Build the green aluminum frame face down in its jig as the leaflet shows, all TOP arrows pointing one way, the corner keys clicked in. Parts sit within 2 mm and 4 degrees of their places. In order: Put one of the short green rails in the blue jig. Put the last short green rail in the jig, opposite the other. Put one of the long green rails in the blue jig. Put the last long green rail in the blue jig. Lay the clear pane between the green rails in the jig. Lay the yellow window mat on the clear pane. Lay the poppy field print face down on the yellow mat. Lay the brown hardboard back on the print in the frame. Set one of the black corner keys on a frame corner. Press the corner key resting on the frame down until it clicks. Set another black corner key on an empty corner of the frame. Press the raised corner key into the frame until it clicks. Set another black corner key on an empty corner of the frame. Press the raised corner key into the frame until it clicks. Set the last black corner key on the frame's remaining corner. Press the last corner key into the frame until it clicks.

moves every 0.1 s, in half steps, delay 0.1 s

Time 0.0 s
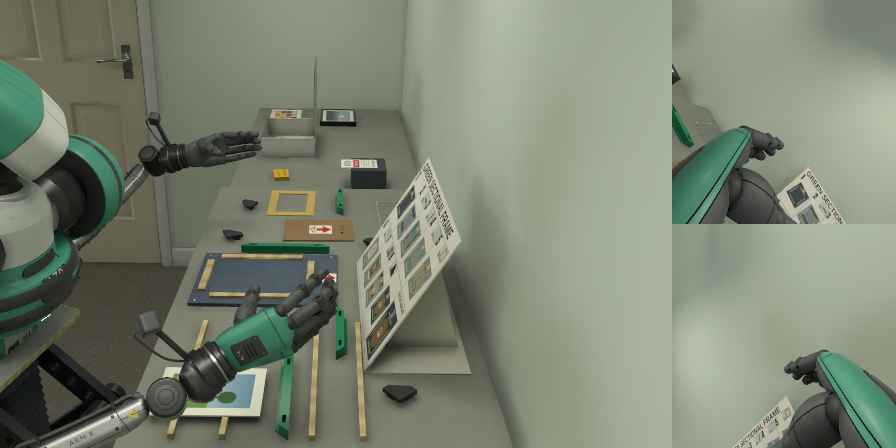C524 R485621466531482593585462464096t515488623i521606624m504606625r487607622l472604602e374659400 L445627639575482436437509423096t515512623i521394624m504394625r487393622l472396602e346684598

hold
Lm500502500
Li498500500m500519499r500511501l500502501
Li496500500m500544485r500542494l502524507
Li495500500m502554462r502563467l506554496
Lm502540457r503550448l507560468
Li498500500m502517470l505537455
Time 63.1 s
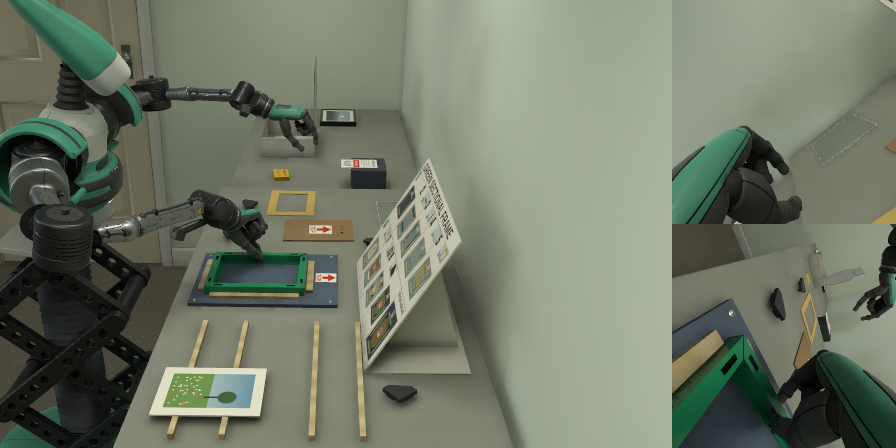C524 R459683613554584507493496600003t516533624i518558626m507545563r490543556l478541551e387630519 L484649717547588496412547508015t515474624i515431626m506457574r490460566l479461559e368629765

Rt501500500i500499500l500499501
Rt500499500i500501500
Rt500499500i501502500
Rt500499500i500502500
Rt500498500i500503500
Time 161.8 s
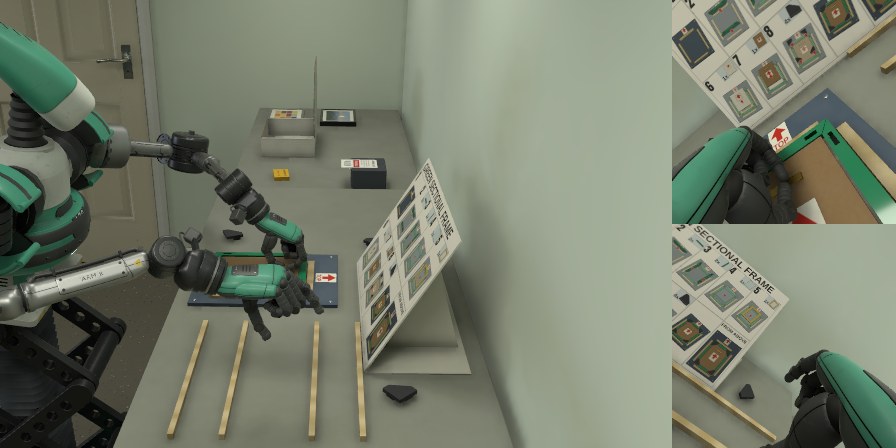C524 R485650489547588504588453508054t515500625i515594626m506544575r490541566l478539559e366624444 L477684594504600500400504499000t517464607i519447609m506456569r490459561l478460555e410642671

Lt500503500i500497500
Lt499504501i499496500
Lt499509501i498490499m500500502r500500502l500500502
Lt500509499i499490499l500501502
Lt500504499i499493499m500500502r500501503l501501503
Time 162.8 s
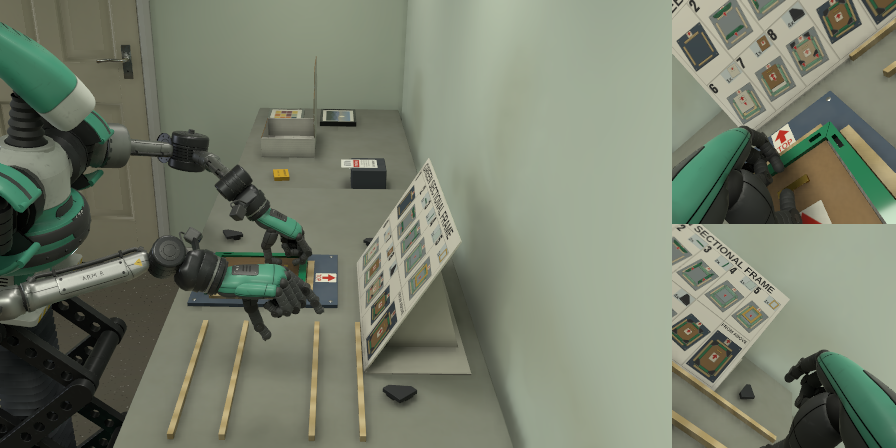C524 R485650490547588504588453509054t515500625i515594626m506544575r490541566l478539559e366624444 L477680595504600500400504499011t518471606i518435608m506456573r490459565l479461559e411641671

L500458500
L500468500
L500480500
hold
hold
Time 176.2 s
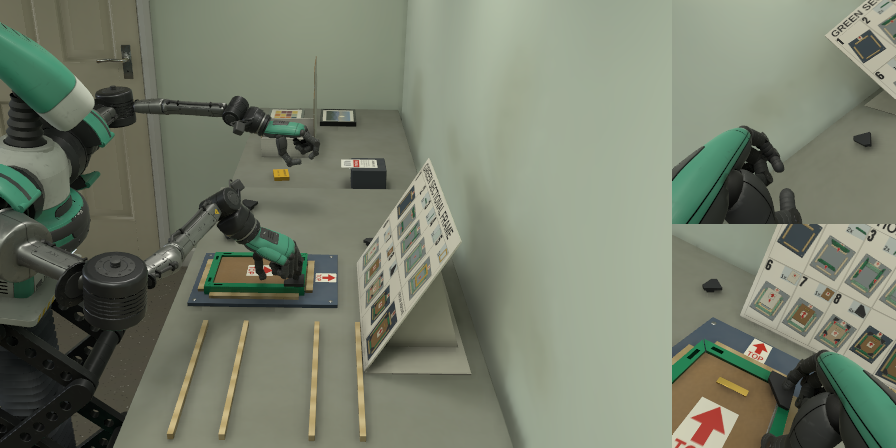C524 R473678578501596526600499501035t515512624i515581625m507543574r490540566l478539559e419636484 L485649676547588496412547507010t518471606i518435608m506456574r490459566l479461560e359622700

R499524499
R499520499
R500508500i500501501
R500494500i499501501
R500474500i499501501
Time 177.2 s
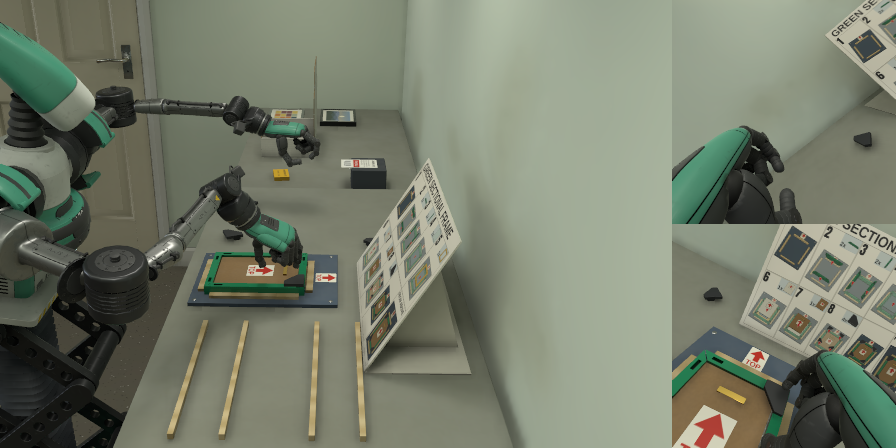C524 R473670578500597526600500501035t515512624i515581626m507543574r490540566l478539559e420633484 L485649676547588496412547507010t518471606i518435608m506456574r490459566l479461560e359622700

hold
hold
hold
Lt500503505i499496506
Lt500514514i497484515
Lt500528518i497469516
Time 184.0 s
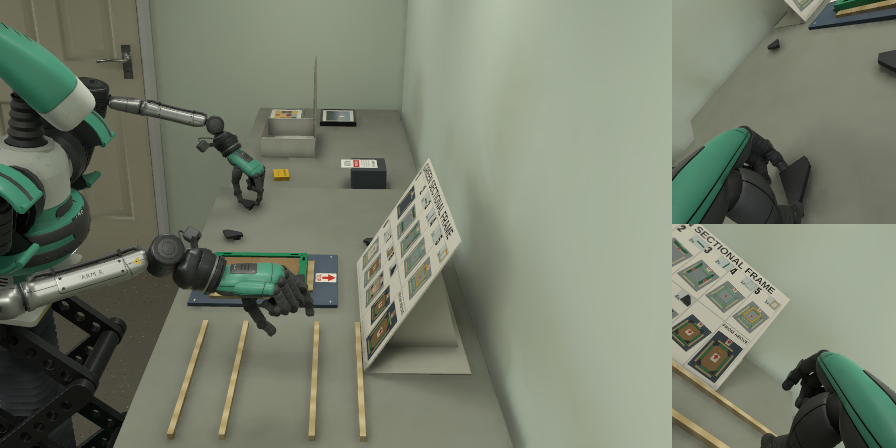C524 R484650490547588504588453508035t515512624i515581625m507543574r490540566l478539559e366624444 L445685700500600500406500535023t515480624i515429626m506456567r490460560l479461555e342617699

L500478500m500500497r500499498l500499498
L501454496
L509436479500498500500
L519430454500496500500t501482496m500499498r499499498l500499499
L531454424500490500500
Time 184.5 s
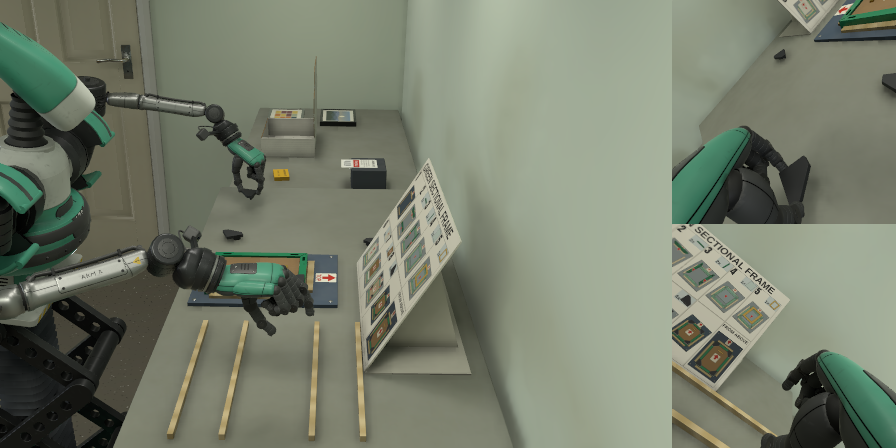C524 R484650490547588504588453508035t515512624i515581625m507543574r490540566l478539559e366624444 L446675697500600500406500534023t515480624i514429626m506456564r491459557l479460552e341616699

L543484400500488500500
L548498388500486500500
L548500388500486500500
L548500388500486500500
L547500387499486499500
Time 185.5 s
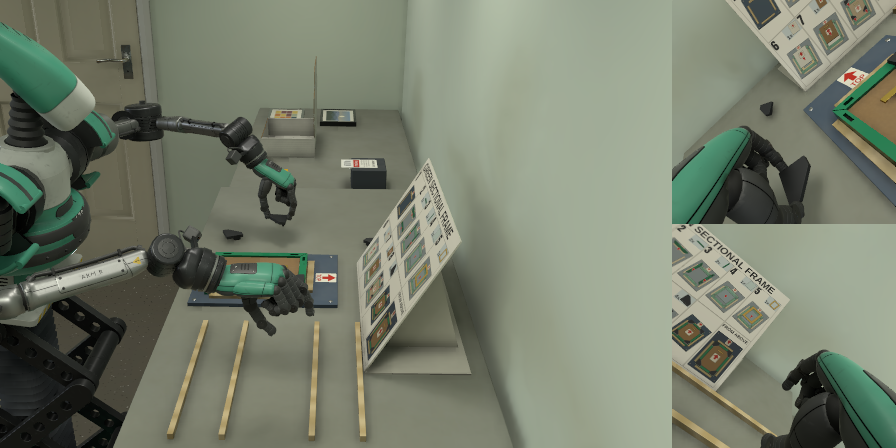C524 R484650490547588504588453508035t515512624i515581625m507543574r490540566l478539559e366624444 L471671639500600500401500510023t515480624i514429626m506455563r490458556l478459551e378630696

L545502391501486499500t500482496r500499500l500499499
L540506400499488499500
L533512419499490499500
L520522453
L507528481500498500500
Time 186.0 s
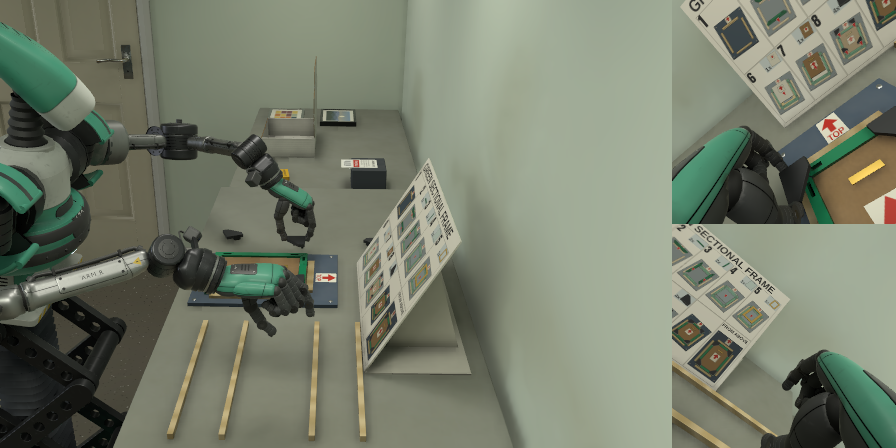C524 R485650490547588504588453508035t515512624i515581625m507543574r490540566l478539559e366624444 L482673613500600500400500499023t514480624i514429626m506455563r490457556l478458551e404639679

L500520497
hold
hold
hold
L500504497499502499500
L498506496497504500500
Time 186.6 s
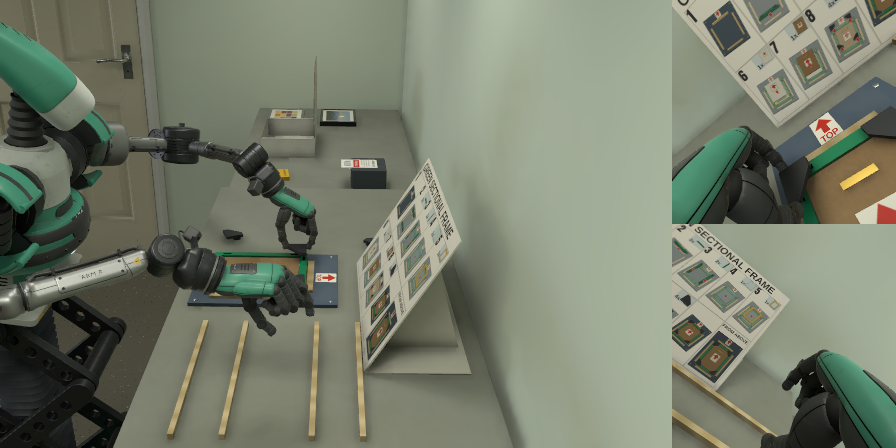C524 R484650490547588504588453508035t515512624i515581625m507543574r490540566l478539559e366624444 L483676612500600500400500499023t514480624i514429626m506455563r490457556l478458551e404640678

L498508496e499496504
L500506497497502500500
L499506499
L500506500t500486498i502514497
Lt500495499i501505499
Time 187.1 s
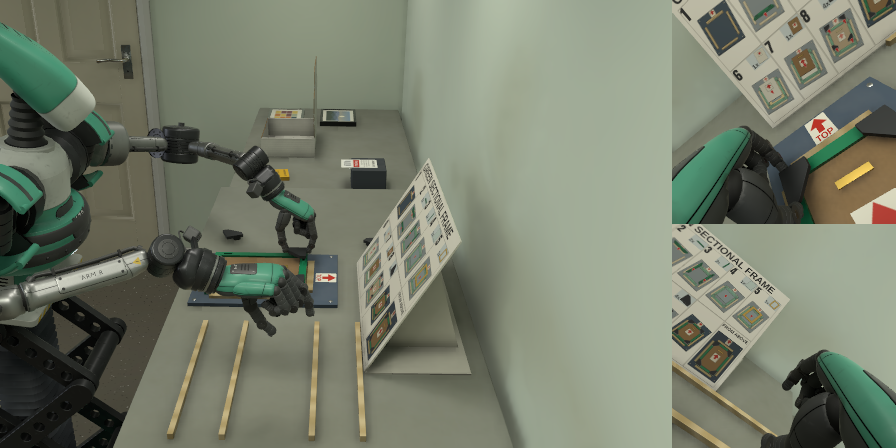C524 R484650490547588504588453508035t515512624i515581625m507543574r490540566l478539559e366624444 L482678611500600498400500501023t514480624i514429625m506455563r490457556l478458551e404640679

Lt501500500i500499500
Lt501501500i500499500
Lt501502500i500498500
Lt500502500i500498500
Lt500505500i500493500m500501502r500501501l500501501
Lt500506500i500492500m500501506r500502504
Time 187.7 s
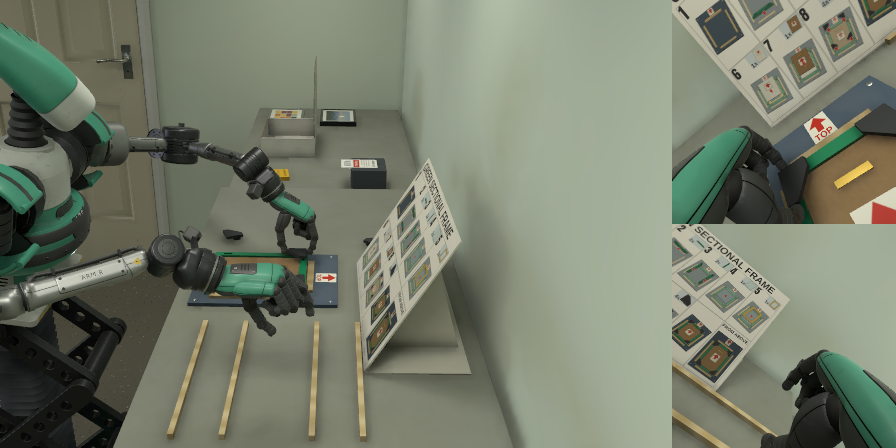C524 R484650490547588504588453508035t515512624i515581625m507543574r490540566l478539559e366624444 L482679611500600498400500501028t514483624i514425626m506455563r490457556l478458551e404640679

Lt501504500r500501504l500501504
Li501498500m500500506r500501507l501503505
Lm500500506l501501506
Lr500501505
Lm500500503r500500502l500499503
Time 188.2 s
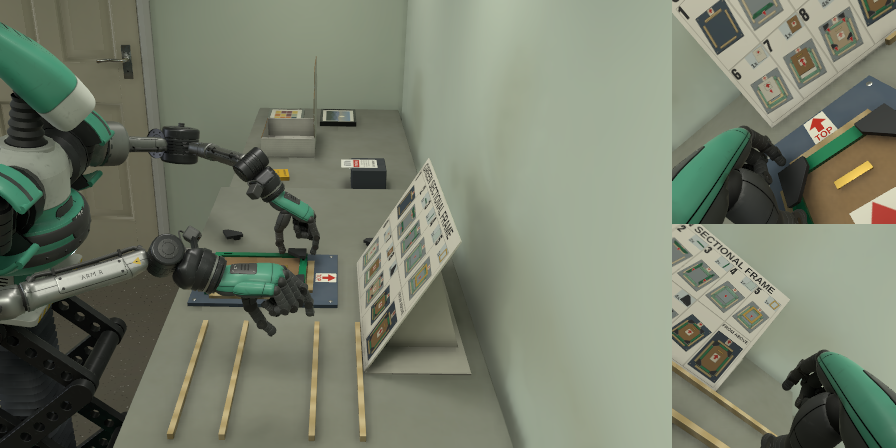C524 R484650490547588504588453508035t515512624i515581625m507543574r490540566l478539559e366624444 L482679611500600498400500501036t515488624i515419626m506456572r490460564l478461557e404640679

Lr500500501
hold
L497498500l501501501
L493482499
L487468496
L473474494503498500500
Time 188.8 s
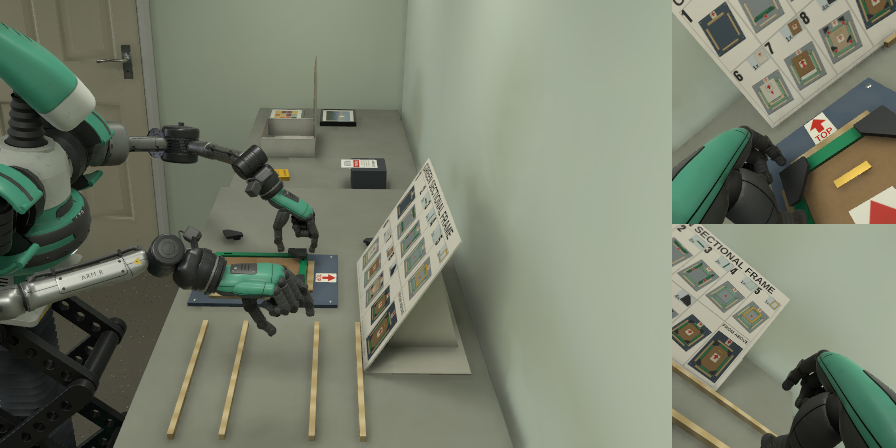C524 R484650490547588504588453508035t515512624i515581625m507543574r490540566l478539559e366624444 L481675611500600498400500501036t515488624i515419626m506456574r490460566l479461560e404639679

L460490490504496498500
L469504492
L483510498501498501500
L493512499
L499512499
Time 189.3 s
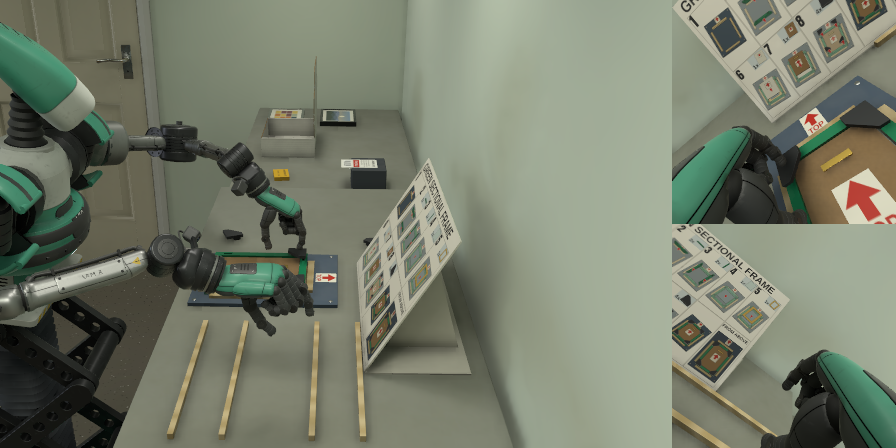C524 R484650490547588504588453508035t515512624i515581625m507543574r490540566l478539559e366624444 L475675609500600500400500499036t515488624i515419626m506456574r490460566l479461560e403639680

L500514500
L500516500
L499518501
L499520501i500502500
L499522501
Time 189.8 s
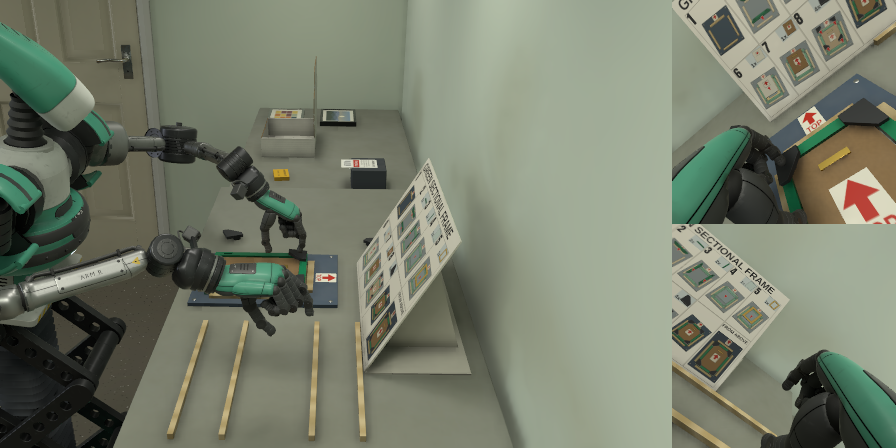C524 R484650490547588504588453508035t515512624i515581625m507543574r490540566l478539559e366624444 L475677609501600500400501499036t515488624i515419625m506456574r490460566l479461560e402640680

R503500500 L500524500
hold
L499520501
L499508501
L499494501i501499501
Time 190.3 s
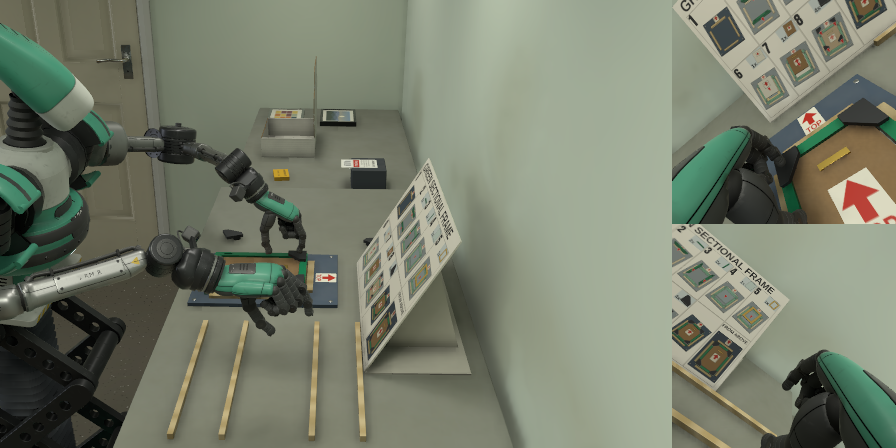C524 R484650490547588504588453508035t515512624i515581625m507543574r490540566l478539559e366624444 L475677609502600500400502499036t515488624i515419625m506456574r490460566l479461560e402641681

L500476500
L500458500
L499460501
L499472501e504482501
L500486500e503488500
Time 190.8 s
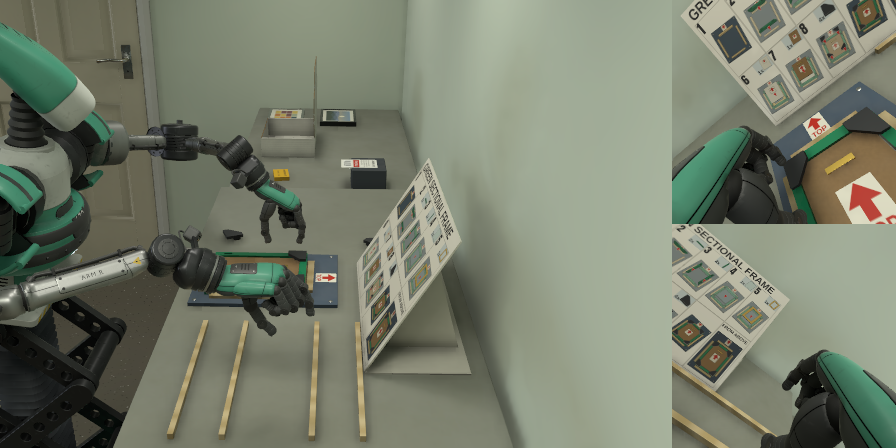C524 R484650490547588504588453508035t515512624i515581625m507543574r490540566l478539559e366624444 L475670609500600500400500499036t515488624i515418626m506456574r490460566l479461560e403637680

hold
hold
hold
R492502523499492501500t500498500i500503500 L502492521501502496500
R486506547499484504500 L507486545501502490500
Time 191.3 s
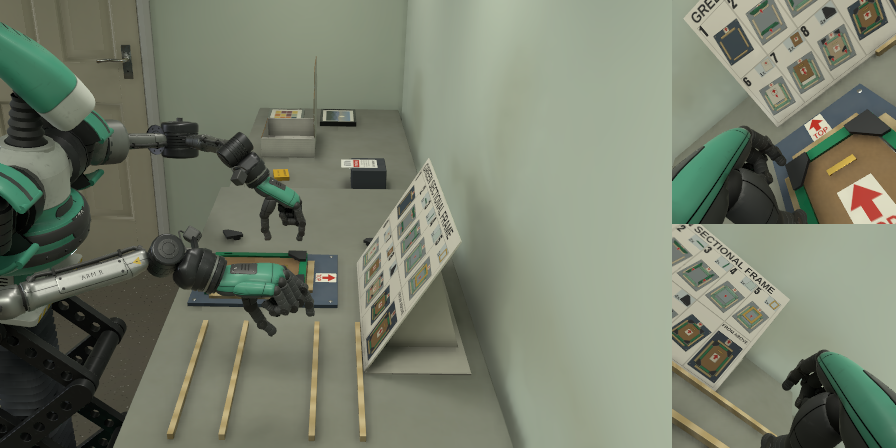C524 R484650491547588504588453508035t515512624i515581625m507543574r490540566l478539559e366624444 L475669609500600500400500499036t515488624i515418626m506456574r490460566l479461560e404637680

R478510576496476507500i500502500 L509478572498502484500
R473514595493468507500 L511474590498504482500
R467514610493464507500e533500506 L512470606499504477500
R466516614492462509500e543496510 L515468611499504477500
R466516617490460507500e548502513 L516466614498504476500
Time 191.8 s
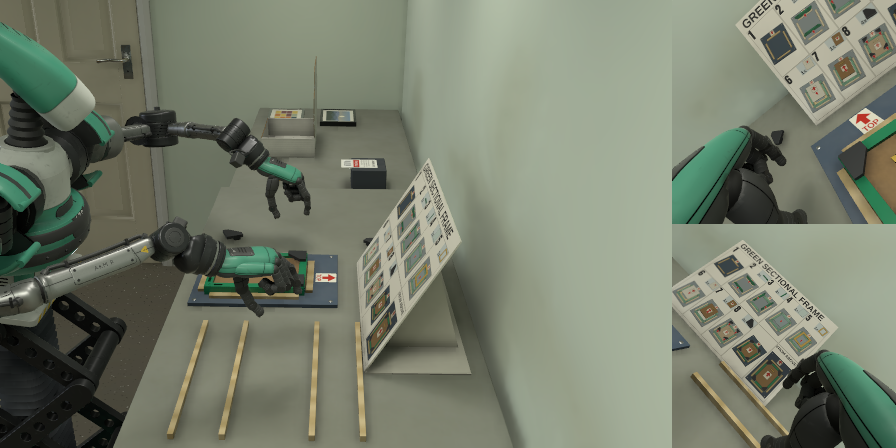C524 R477654514539591511585460534038t515510624i515583625m507543574r490540566l478539559e371625445 L478662632517599500401517502036t515488624i515418626m506456574r490460566l479461560e388633692

R465518618490460507500e557506518 L517466616499504475500
R465518618490460507500 L516466614499504475500
R465518618490460504500 L515468611498506476500
R465516618490460504500 L515470603498504479500
R465516618490460504500e578502546 L512474589498502482500
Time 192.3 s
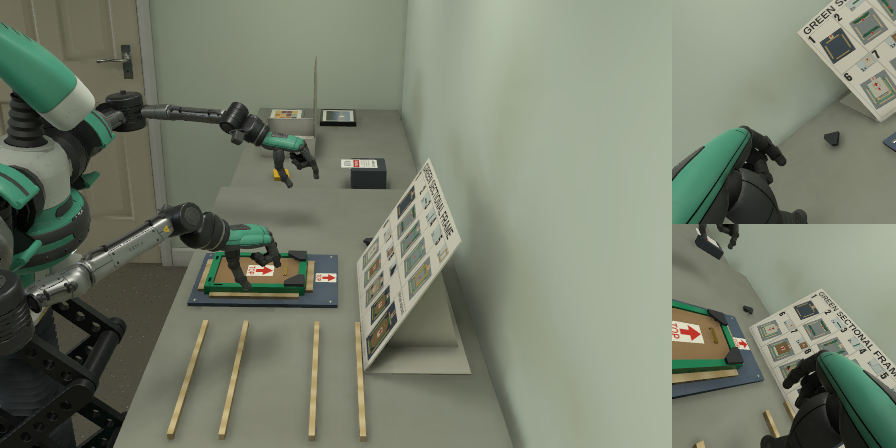C524 R465659550528595514565470570038t515510624i515583625m507543574r490540566l478539559e392626453 L484652666540592497409540506036t515488624i515418626m506456574r490460566l479461560e363623700

R466516620489462503500e579498553 L509480566500502486500
R465518618489462500500e578500563 L505488544498502490500
R463518620489460500500 L505494521
R465518618489460500500
R465516618490462499500
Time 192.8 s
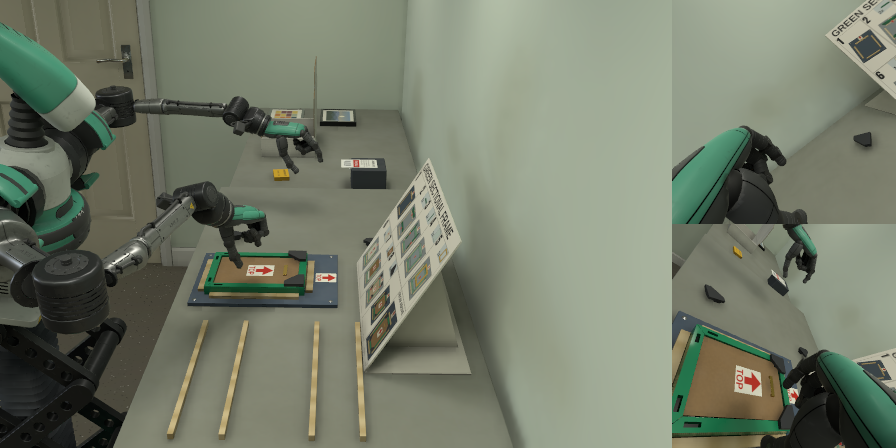C524 R456664579522597513538480590038t515510624i515583625m507543574r490540566l478539559e409626468 L485649676547588496412547507036t515488624i515418626m506456574r490460566l479461560e359622700

R463516617489462497500e559496595
R462516618489462497500e552494605
R463516620490460496500e544498611
R462518618491460495500e534502615
R463518617491462495500e523504618
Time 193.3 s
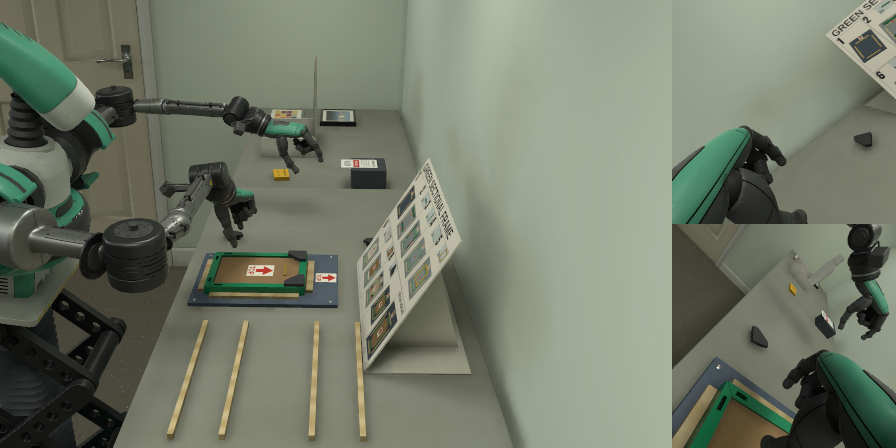C524 R446668611520598510502490599038t515510624i515583625m507543574r490540566l478539559e425626496 L485649676547588496412547507036t515488624i515418626m506456574r490460566l479461560e359622700

R465516618493462493500e511506621
R463516617493462493500e500508624
R464516607494464492500e492510616
R471514591496470493500
R483520558497480494500
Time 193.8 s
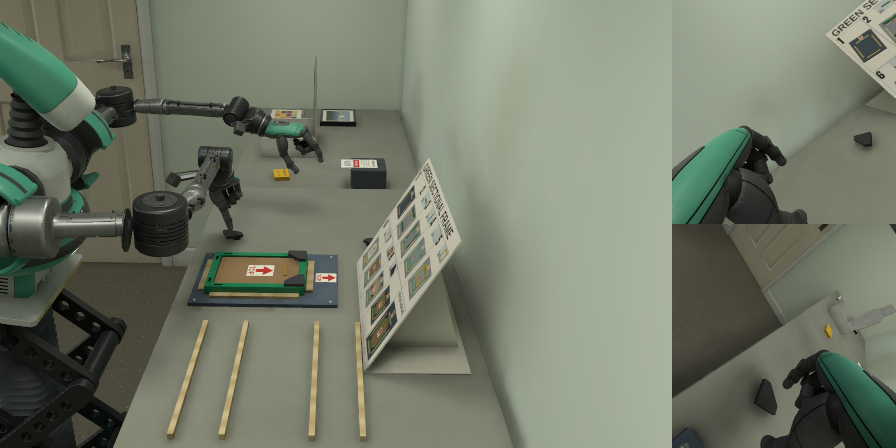C524 R435674644523597509465499594038t515510624i515583625m507543574r490540566l478539559e426628534 L485650676547588496412547507036t515488624i515418626m506456574r490460566l479461560e359622700

R492522528500490497500
R499518507
hold
R501500499
hold
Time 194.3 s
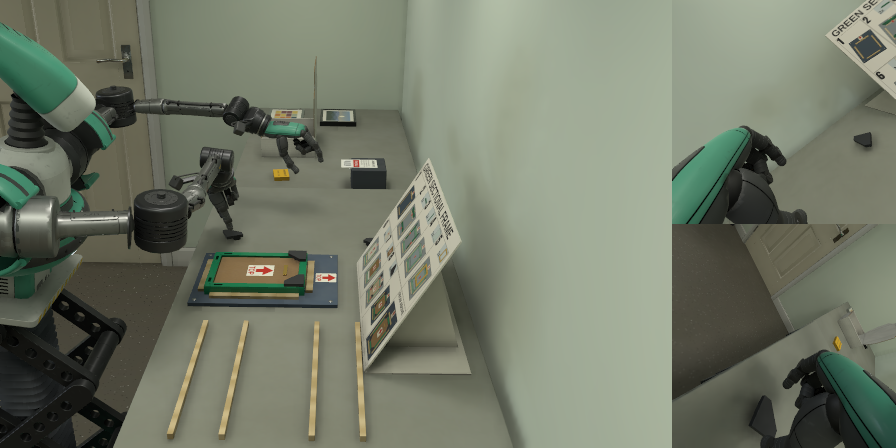C524 R434677647524597510461500592038t515510624i515583625m507543574r490540566l478539559e424630538 L485649676547588496412547507036t515488624i515418626m506456574r490460566l479461560e359622700

R500502500
R503512497
R504524496
R504528496
R503528497
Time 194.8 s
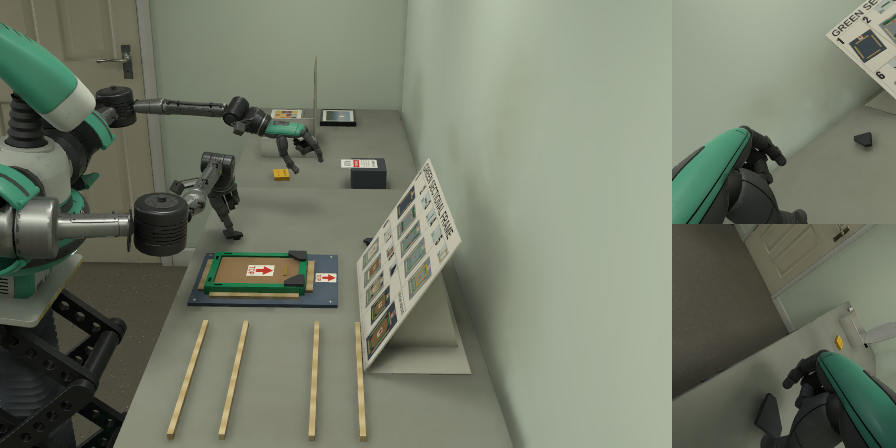C524 R435681647523597510461500592038t515510624i515583625m507543574r490540566l478539559e424632538 L485649676547588496412547507036t515488624i515418626m506456574r490460566l479461560e359622700

R501524499
R500520500
R499512501
hold
hold
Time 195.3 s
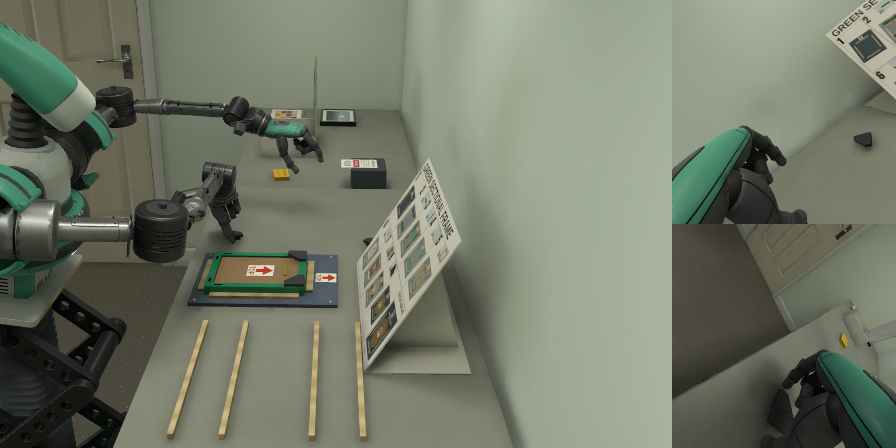C524 R435686647523597510461500592038t515510624i515583625m507543574r490540566l478539559e424635538 L485649676547588496412547507036t515488624i515418626m506456574r490460566l479461560e359622700

Rt500503500i500497500
Rt500505500i500494500
hold
Rt500504500i500495500
Rt500503500i500495500
Rt500503500i500495500
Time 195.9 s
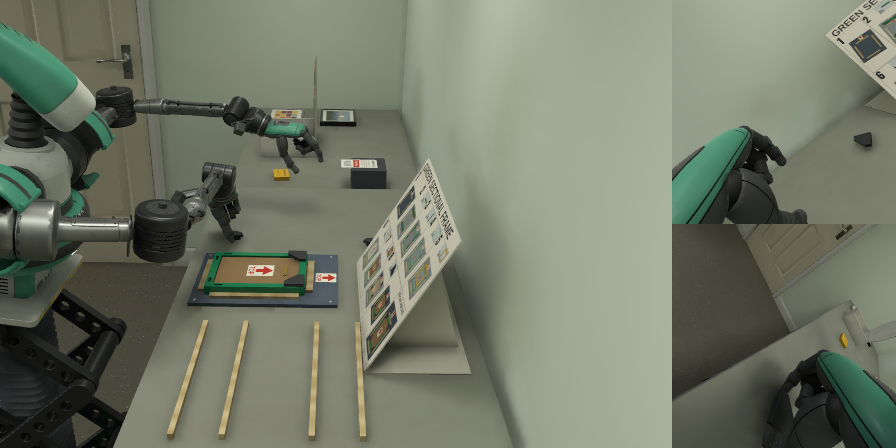C524 R435686647524597510461500592029t515515625i515577625m507543574r490540566l478539559e424635538 L485649676547588496412547507036t515488624i515418626m506456574r490460566l479461560e359622700

Rt500504500i500496500
Rt500504500i500496500
Rt500501500i500499500
Rt501506499i501494499r500500499
Rt501512498i502488498m500500497r500500497l501501498
Rt501517496i502483496
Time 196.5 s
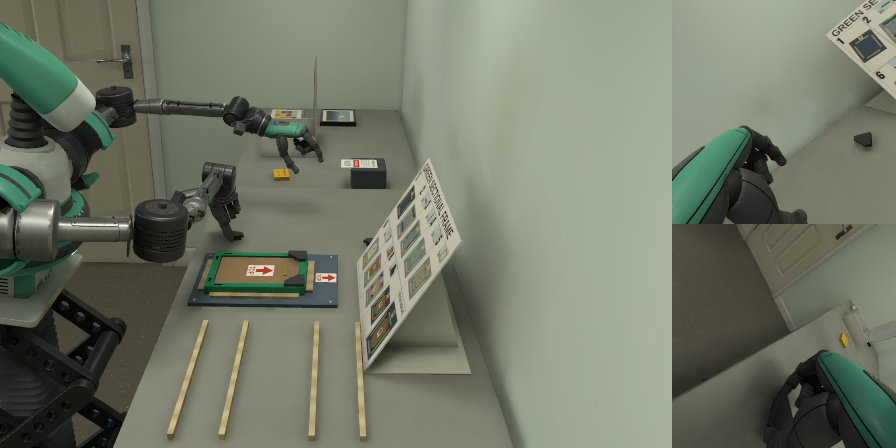C524 R435686647524597510461500592024t515519624i515572625m507543574r490540566l478539559e424635538 L485649676547588496412547507036t515488624i515418626m506456574r490460566l479461560e359622700

Rm500500497r500500497l501501497
Rt501518497i502482496m500500497r500500497
Rt501517497m500500497r500500497l500500498
Rm500500497r500500497l500500498
hold
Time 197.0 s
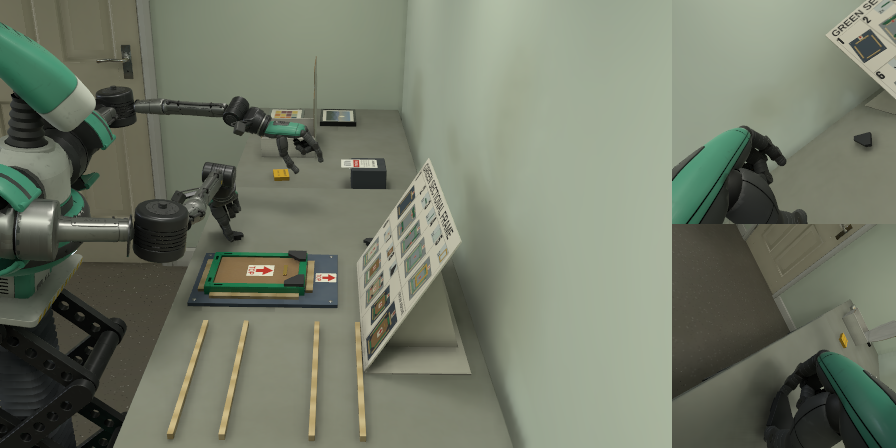C524 R435686647524597510461500592022t515520624i515571625m507544568r490540560l479540555e424635538 L485649676547588496412547507036t515488624i515418626m506456574r490460566l479461560e359622700

R499496499m500500497r500501497l500501498
R499476499
R501454496m500500497r500501498l500501498e504470496
R501436479500504500500
R499430455500508500500
